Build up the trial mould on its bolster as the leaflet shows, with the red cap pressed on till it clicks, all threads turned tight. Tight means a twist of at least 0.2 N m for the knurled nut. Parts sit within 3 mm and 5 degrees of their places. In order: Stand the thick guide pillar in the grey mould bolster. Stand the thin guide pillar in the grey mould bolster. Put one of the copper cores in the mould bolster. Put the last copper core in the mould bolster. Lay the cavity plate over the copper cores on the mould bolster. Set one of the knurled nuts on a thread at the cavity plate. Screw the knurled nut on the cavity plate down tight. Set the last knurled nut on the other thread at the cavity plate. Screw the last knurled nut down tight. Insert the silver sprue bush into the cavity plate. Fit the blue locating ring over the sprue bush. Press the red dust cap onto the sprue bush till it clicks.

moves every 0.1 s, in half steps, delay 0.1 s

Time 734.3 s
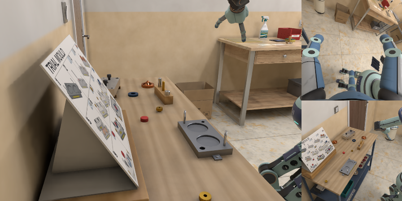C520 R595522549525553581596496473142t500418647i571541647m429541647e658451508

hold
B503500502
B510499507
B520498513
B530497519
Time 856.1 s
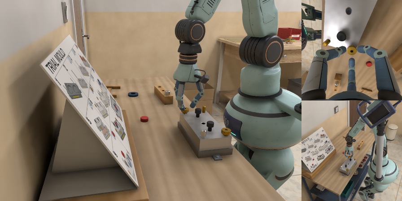C520 R530582453500600499400500500034t500475646i522512647m479513647e577450480

R500500500i499500500
hold
R500500500500492500500t500505500i495497500m504497500
R500502500503454500500t500510500i491495500
R500502500503414500500i496498500m505497500
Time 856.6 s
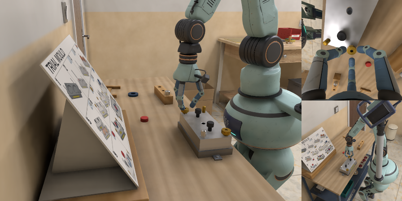C520 R530582453500600500401500485025t500480646i518510647m481511647e577450480

R500500500500394500500t500504500i495497500m505497500
R500500500500392500500t500502500i497498500m505497500
R500500500500390500500t500502499i496498498m504498498
R500500500500388500500t500509496i488493494m511494494
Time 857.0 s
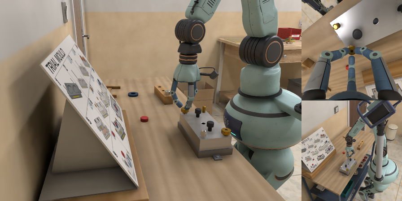C520 R530582453500600500443500418014t500485646i513507646m487508647e577450480

R500498500500390500500t500503499i495497498m505497498
R500500500500392500500t500506497i491495495m509495495
R500500500500392500500t500508496i488494493m512493493
R500500500502392501500t500496502i505503503m495503503
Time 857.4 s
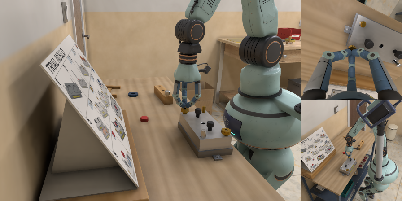C520 R530582453500600500522499402000t500491643i506503643m494503643e577450480

R500500500502390501500
R500500500500390500500t500495503
R500500500500390500500
R500502500502390501500
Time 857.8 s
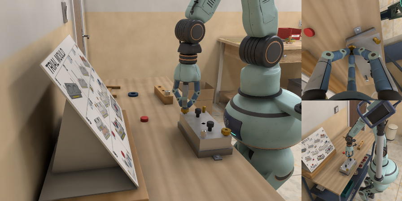C520 R530582453500600500587500450011t500486647i511506646m488507646e577450480

R500502500502388501500
R500502500501396498500
R500506500500424500500
R500510500500460500500
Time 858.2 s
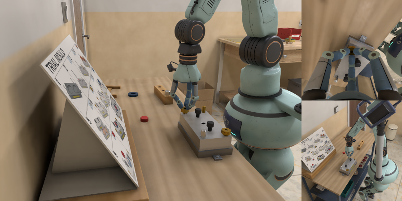C520 R530583453500600500598500522011t500486647i511507646m488507646e577451479

R500510500500522500500
R499510502500580500500i501500501
R499508502500606500500i501501501
R500508500500614500500i502502502
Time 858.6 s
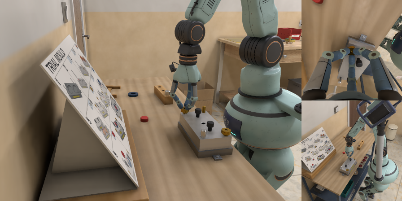C520 R530583453500600500598500478011t500486647i511506646m488507646e576451479

R500508500500612500500m499501502
R500508500500612500500i502503502
R500508500500612500500
R500510500500614500500m498501502
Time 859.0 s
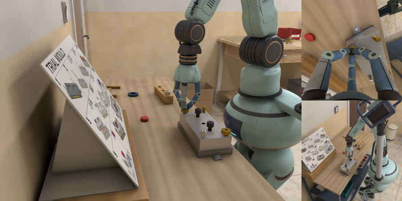C520 R530583453500600500550500413010t500486647i512506646m489507646e576451479

R500510500500612500500i502504502m497501502
R500510500500612500500
R500510500500614500500
R500510500500614500500i502505502m496501502
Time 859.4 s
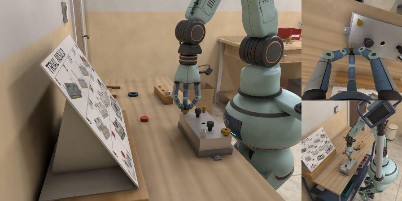C520 R530583453499600500469500405010t500486647i512505646m489507646e577451479

R500510500498614499500
R500510500500614497500i502506503
R500510500501614498500m495502503
R500510500500614500500i503506503
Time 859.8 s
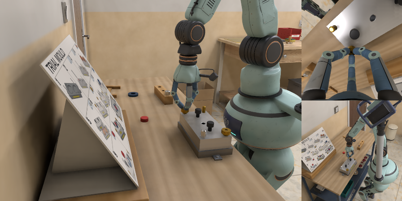C520 R530583453500600500408500460010t500486647i512505646m489506646e576451479

R502510501500612500500i503507503m495503503
R500510503498614499500
R499510502498614499500i504507503
R500510500498614499500m494503503
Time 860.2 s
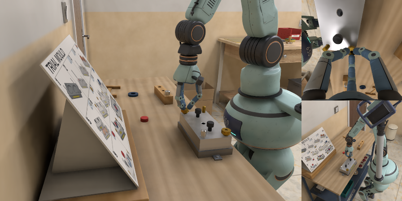C520 R530583453499600500409500540010t500486647i511506646m489506646e576451479

R500510500501614498500i504507503
R500510500501612498500i504507503
R500510500500614500500i505507503
R500510503497616500500m494503503
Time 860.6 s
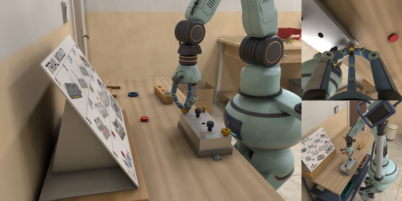C520 R530583453500600500469500595011t500486647i511507646m488507646e576451479

R500510503498614499500m494503503
R502510501500612500500
R500510500500612500500i506506503
R502510501500606500500
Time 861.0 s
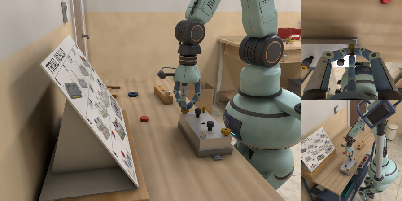C520 R530583453500600500550500586012t500486647i511508646m488508646e576451479

R502510501500566500500m493503503
R502510501500526500500i506505503
Ri507504503
Rm493502503
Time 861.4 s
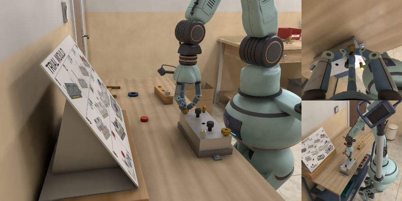C520 R530583453499600500573501568012t500486647i511508646m488508646e576451479

R502510501501500498500
R502504501501496498500i507503503
R502498501500484500500
R502496501500446500500i503501501
R500498500500406500500i497497499m497502502
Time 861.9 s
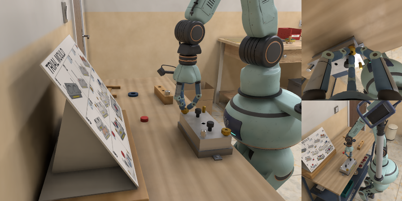C520 R530583453500600500565500576019t500486647i517511649m484508648e577451480

R498500499500388500500i495496498m503499499
R500500500500386500500i496497498m505498498
R500498500500384500500
R500498500500384500500m503499498
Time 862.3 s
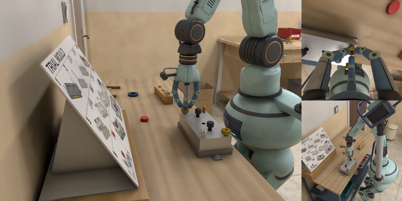C520 R530583453500600500498500600015t500486647i513508647m485508648e577450480

R500500500500386500500
R500500500500388500500
R500500500500386500500
R500500500500386500500
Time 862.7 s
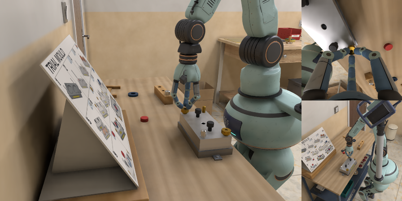C520 R530582453500600500416500554012t500486647i513507647m488507646e577450480

R500500500501386498500
R500500500503382500500
R500500500500384500500
R500500500500386500500
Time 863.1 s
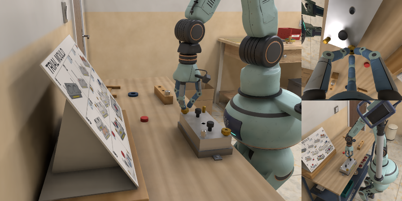C520 R530582453500600500405500470012t500486647i513507647m488507646e577450480

R500500500500384500500
R500500500500386500500
R500502500500384500500
R500502500500386500500
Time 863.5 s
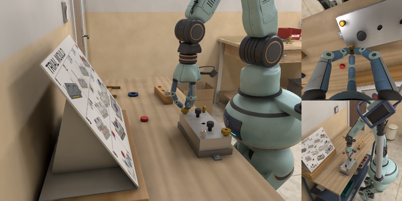C520 R530582453500600500462500408012t500486647i513507647m488507646e577450480

R500500500502386501500
R500500500502388501500
R500500500500384500500
R500500500500384500500
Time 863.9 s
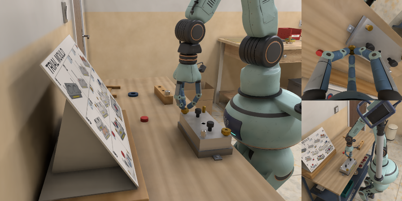C520 R530582453500600500545500411012t500486647i513507647m488507646e577450480

R500502500500384500500
R500502500502384501500
R500500500502384501500
R500500500500390500500
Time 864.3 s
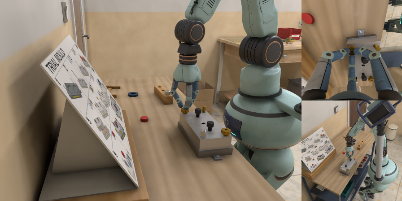C520 R530583453500600500598500478012t500486647i513507647m488507646e577450480

R500506500500418500500
R500512500500460500500
R500510500500524500500
R500508500500580500500
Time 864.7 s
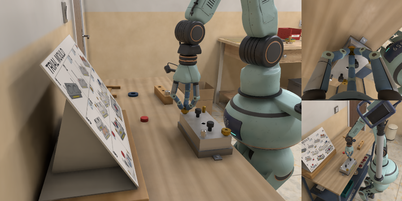C520 R530583453500600500597500524012t500486647i512507646m488507646e576451479

R500508500500608500500
R500508500500612500500
R500508500500612500500m499499501
R498508499500614500500
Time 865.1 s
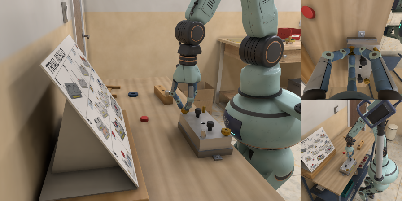C520 R530583453500600500586500449012t500486647i513506646m488508646e576451479

R498508499500612500500
R498508499500614500500i499501502m499499502
R500508500500614500500m498499502
R499508502500614500500i499502502
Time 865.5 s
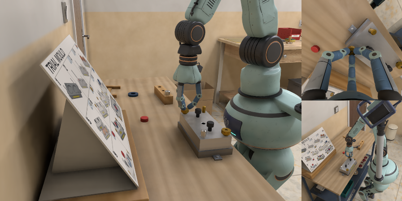C520 R530583453500600500521500402011t500486647i513506646m489507646e576451479

R499510502500616500500
R499510502500614500500i499503501
R499510502500612500500m497500501
R499510502500614500500
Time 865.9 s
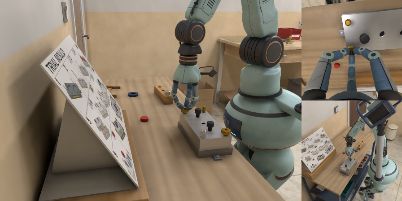C520 R530583453500600500441500419011t500486647i512506647m489506647e576451479

R499510502500614500500m497501501
R500510503501614498500i500504501
R500510503501614498500m497502501
R500510503501612498500
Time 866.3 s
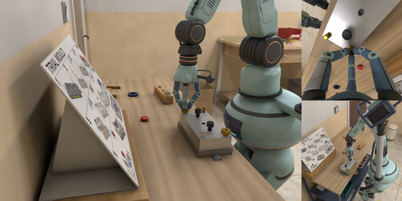C520 R530583453500600500401500490011t500486647i512506647m488506646e576451479

R500508503500614500500i500505501
R500508503500614500500m497502502
R502508501498612499500
R502508501500612497500m496502502
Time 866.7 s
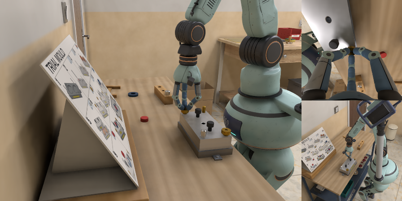C520 R530583453499600500425500567011t500486647i512506646m488506646e576451479

R502508501501616498500i501505501m496502502
R502508501500614500500
R502508501500612500500m496502502
R502508501500614500500
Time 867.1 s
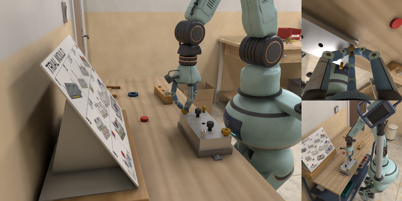C520 R530583453500600500500500600012t500486647i512508646m488507646e576451479

R502508501500614500500
R502508501498606499500
R502508501498564499500i502503502
R502508501500524500500
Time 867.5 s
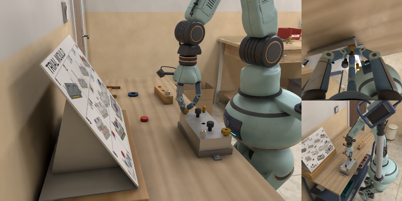C520 R530583453500600500569500572012t500486647i512508646m488507646e576451479

Rm495502503
hold
hold
R501502498500496500500i503503502
